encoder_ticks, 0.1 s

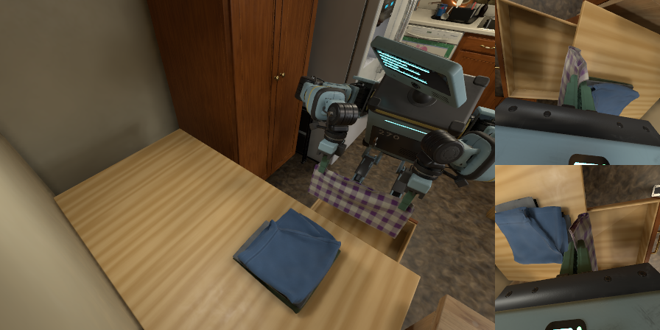R joints 145 28 -93 79 98 -94 141, 616 -162 1025, 21 0 -98, -98 -1 -21, 3. L joints 140 21 -85 76 -87 98 -34, 611 106 1027, 21 0 -98, 98 0 21, 3. Torso joints 316. Base. Camera 1262 33 1644, -55 -47 -69, -63 78 -2
3693,2365,995,2946,3160,982,3647,3,3646,2282,1079,2914,1060,3158,1664,3,316,0,0,2048

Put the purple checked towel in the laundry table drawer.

3687,2351,991,2975,3160,994,3695,4,3633,2324,1077,2957,1058,3154,1654,4,316,0,0,2048
